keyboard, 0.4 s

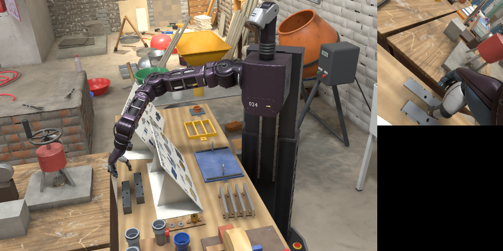R -324 870 1217, 29 95 5, -94 30 -18, 50, tips 12 8 105, 18 70 106, 3 71 105, -10 71 102, -23 73 92. Base. Camera 1031, -3 48 88, 100 6 0

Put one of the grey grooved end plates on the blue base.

> a3 f53 w11 i1 l4
